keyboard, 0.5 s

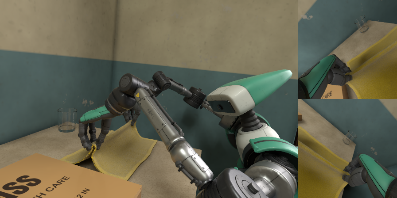R -56 250 816, -5 100 1, -95 -5 30, 1, tips 15 35 125, 21 51 126, 4 50 125, -13 47 121, -28 49 109. L -137 250 562, -6 100 1, 95 6 -32, 0, tips 15 -37 126, 22 -53 126, 3 -50 126, -12 -47 122, -28 -48 110. Camera 1165, 2 17 98, 99 -10 0

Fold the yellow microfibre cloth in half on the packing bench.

R> a47 r30 w15 i1 j4 x1 L> a47 r31 w14 i1 j4
